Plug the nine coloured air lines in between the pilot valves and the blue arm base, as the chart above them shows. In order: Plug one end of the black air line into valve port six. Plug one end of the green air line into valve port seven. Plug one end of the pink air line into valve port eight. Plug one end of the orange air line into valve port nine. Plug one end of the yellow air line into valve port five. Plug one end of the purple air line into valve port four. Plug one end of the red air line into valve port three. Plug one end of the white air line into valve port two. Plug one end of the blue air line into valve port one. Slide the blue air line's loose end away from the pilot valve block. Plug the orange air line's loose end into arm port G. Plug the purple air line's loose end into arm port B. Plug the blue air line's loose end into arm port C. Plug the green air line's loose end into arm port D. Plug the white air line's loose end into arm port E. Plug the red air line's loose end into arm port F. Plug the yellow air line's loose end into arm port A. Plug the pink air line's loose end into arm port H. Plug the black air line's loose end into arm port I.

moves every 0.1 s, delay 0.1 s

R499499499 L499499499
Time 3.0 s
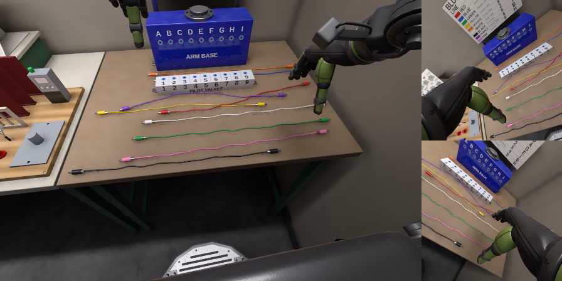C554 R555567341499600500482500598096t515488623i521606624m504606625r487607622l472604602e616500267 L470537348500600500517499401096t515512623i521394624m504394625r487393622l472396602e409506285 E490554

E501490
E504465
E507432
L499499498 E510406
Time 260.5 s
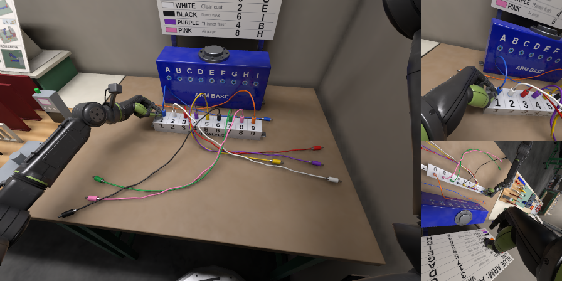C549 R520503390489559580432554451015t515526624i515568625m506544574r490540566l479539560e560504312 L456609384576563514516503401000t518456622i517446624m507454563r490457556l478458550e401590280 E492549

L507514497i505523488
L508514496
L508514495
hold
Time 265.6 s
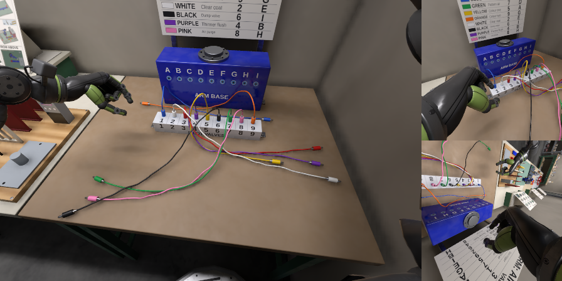C549 R524518392505565576412538472015t515526624i515568625m506544574r490540566l479539560e578516315 L445576355555583506477521405014t515474624i515433625m507456574r490460566l479460559e382573268 E492549

L500476498508513511500
L500475498508513512500
L500475497508513512500e504484513
R501498498 L500476497508513511500e504484512
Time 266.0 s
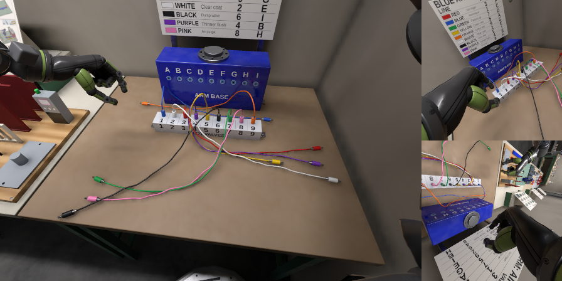C549 R524518392505565576412538472015t515526624i515568625m506544574r490540566l479539560e578515315 L444567355541591507455527415014t515474624i515433625m507456574r490460566l479460559e383568273 E492549

L500476497508513511500e505484512
L500476498508512512500
L500476498508512512500
L500476497508513511500
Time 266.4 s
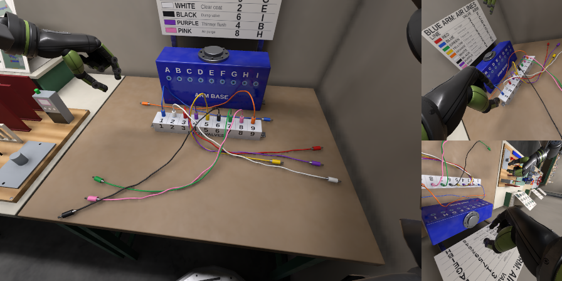C549 R524518392505565576412538472015t515526624i515568625m506544574r490540566l479539560e578515314 L443557354527596512436527428014t515474624i515433625m507456574r490460566l479460559e385561278 E492549

L500476497508513511500
L500476497508513511500
L500477497508512512500
L500477496509512512500
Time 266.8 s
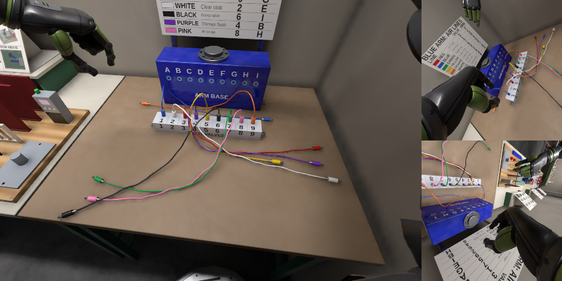C549 R524518392505565576412538472015t515526624i515568625m506544574r490540566l479539560e578515314 L442547354513597520419522445014t515474624i515433625m507456574r490460566l479460559e388554282 E492549

L499477496509513511500
L499476497508513511500
L499476497508512512500
L500477496508512512500
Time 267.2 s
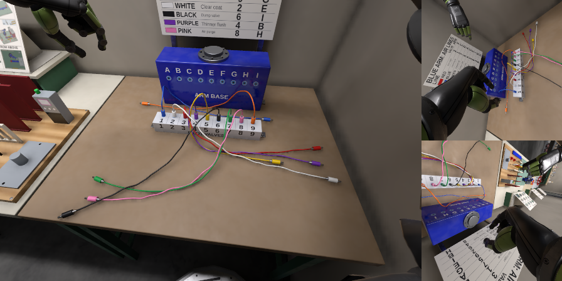C549 R524518392505565576412538472015t515526624i515568625m506544574r490540566l479539560e578515314 L441538353502595531408513464014t515474624i515433625m507456574r490460566l479460559e391546286 E492549

L499477496508513512500
L499477497508513511500
L499477497508513511500
L499478496508512512500
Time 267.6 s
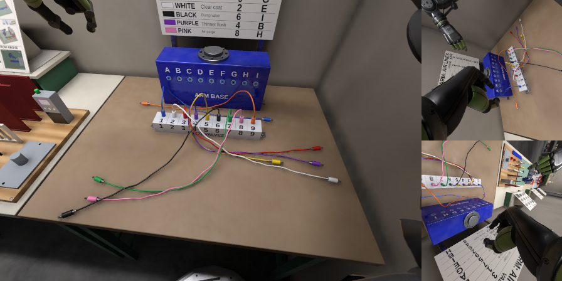C549 R524518392505565576412538472015t515526624i515568625m506544574r490540566l479539560e578515314 L440528352493590543401500483014t515474624i515433625m507456574r490460566l479460559e395538288 E492549

L499478496508512512500
L499478497508513512500
L499477498509513511500
L499479505509512511500
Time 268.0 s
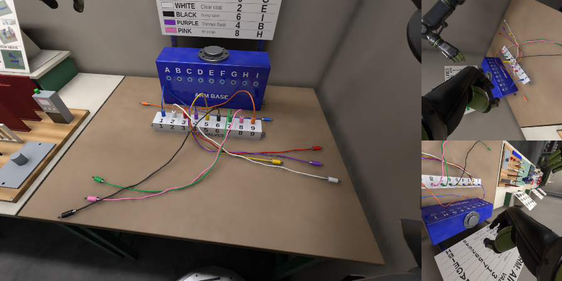C549 R524518392505565576412538472015t515526624i515568625m506544574r490540566l479539560e578515314 L439519352487582555401484501014t515474624i515433625m507456574r490460566l479460559e398530290 E492549

L500481515508512512500
L502483526508513512500
L504484534508513512500
L504485538509512511500
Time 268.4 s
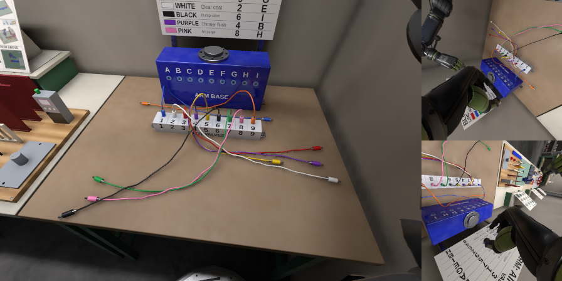C549 R524518392505565576412538472015t515526624i515568625m506544574r490540566l479539560e578515315 L439510359486572568407466516014t515474624i515433625m507456574r490460566l479460559e406522292 E492549

L504486538509512511500
L503488530507510510500
L502491520505506507500
L500494510504503504500
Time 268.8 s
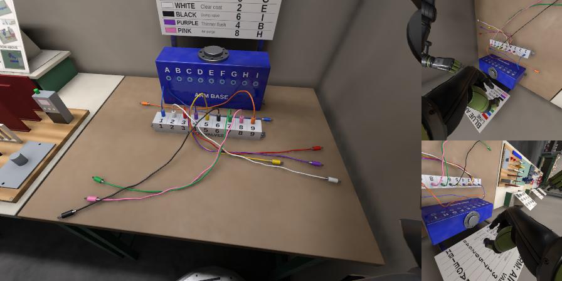C549 R524518392505565575412538472015t515526624i515568625m506544574r490540566l479539560e577515314 L440505375488563577417451528014t515474624i515433625m507456574r490460566l479460559e422511294 E492549

L499497503
hold
hold
hold
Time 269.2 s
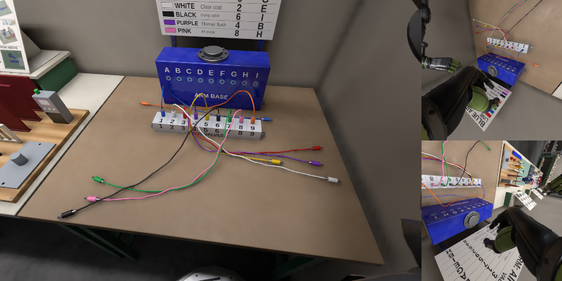C549 R525518392504565576412538472015t515526624i515568625m506544574r490540566l479539560e577515314 L440503379488560579420447528014t515474624i515433625m507456574r490460566l479460559e427507294 E492549

hold
hold
R499498498
hold
L500500498
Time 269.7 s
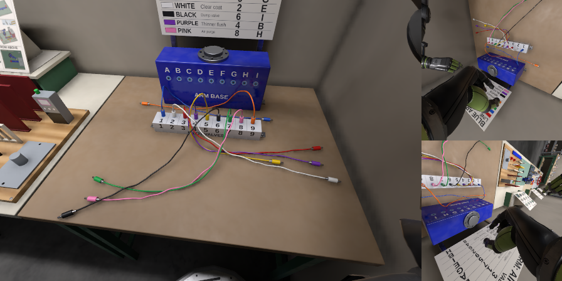C549 R524518392504565576412538472015t515526624i515568625m506544574r490540566l479539560e577515314 L440503379488560579420447528014t515474624i515433625m507456574r490460566l479460559e426507294 E492549

hold
hold
B500501499
B501508493
B503520481
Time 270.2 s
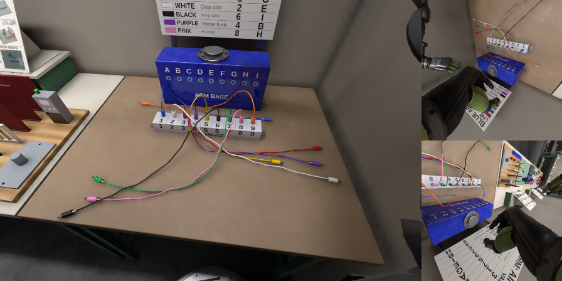C549 R524518392504565576412538472015t515526624i515568625m506544574r490540566l479539560e577515314 L441503379488560579420447528014t515474624i515433625m507456574r490460566l479460559e426508294 E492549

R497499498500501500500 B505534467
B507545457
B509552451
B510554449
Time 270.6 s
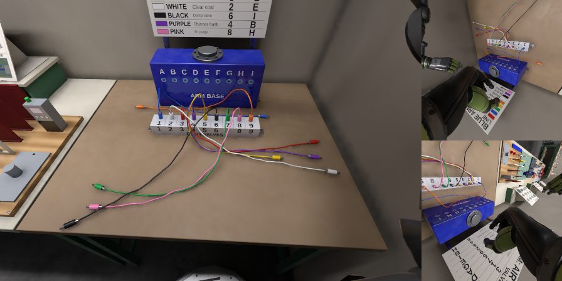C549 R523518392505566575412538473015t515526624i515568625m506544574r490540566l479539560e575515314 L439503379488560579420447528014t515474624i515433625m507456574r490460566l479460559e424508294 E492549

B509552452
B507545458
R504499499 B506534467
B504520480
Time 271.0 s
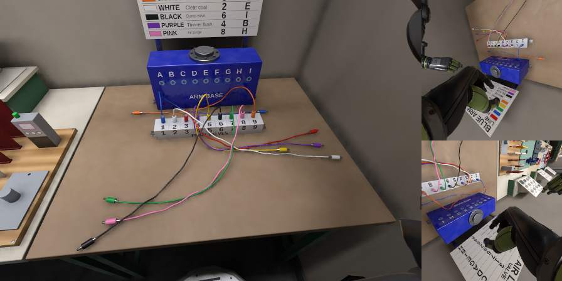C549 R525518392505566575412538473015t515526624i515568625m506544574r490540566l479539560e579515314 L441504379488560579420447528014t515474624i515433625m507456574r490460566l479460559e428508295 E492549

hold
hold
hold
R500499498 L500499497
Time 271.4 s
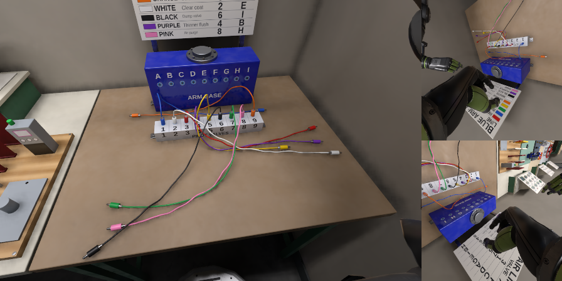C549 R525518392505566575412538473015t515526624i515568625m506544574r490540566l479539560e579515314 L441503379488560579420447528014t515474624i515433625m507456574r490460566l479460559e428507294 E492549

hold
hold
hold
hold
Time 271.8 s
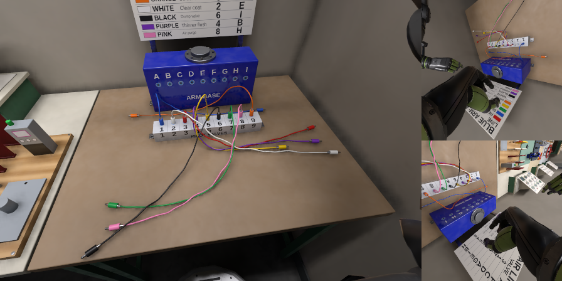C549 R524518392505565575412538473015t515526624i515568625m506544574r490540566l479539560e577515314 L441503379488560579420447528014t515474624i515433625m507456574r490460566l479460559e426508294 E492549

hold
R502503497500503501500
R503508495499506503500
R505515491497510505500
